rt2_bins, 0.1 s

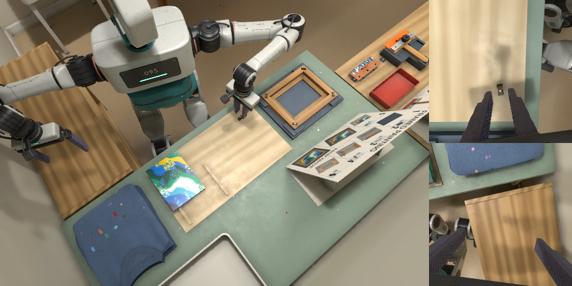R 310 -370 207, 0 0 -100, 0 -100 0, 128. L 282 296 65, 0 0 -100, -88 -48 0, 29. Base. Camera 764 84 1027, -37 6 -93, 29 95 -5

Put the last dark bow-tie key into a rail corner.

0 128 128 128 128 128 128 0 128 128 127 128 128 128 197 128 128 128
